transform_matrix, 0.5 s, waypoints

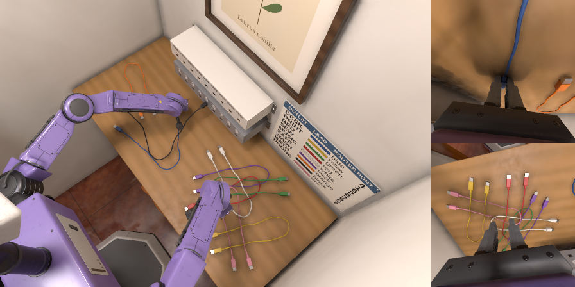R 519 -138 173, 11 0 -99, 0 100 0, 26. L 686 349 17, 31 39 -87, -78 62 0, 14. Base. Camera 355 -303 1220, 26 31 -91, 78 -63 1
right matrix: -0.994 -0.004 0.108 0.519 -0.004 1.000 0.003 -0.138 -0.108 0.003 -0.994 0.173; gripper: 0.026
left matrix: -0.537 -0.784 0.310 0.686 -0.678 0.621 0.394 0.349 -0.501 0.001 -0.865 0.017; gripper: 0.014
base: 0.000 0.000 0.000

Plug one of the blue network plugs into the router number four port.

right matrix: -0.994 -0.004 0.108 0.519 -0.004 1.000 0.003 -0.137 -0.108 0.002 -0.994 0.173
left matrix: -0.541 -0.781 0.311 0.686 -0.676 0.624 0.392 0.348 -0.501 0.002 -0.866 0.042; gripper: 0.000
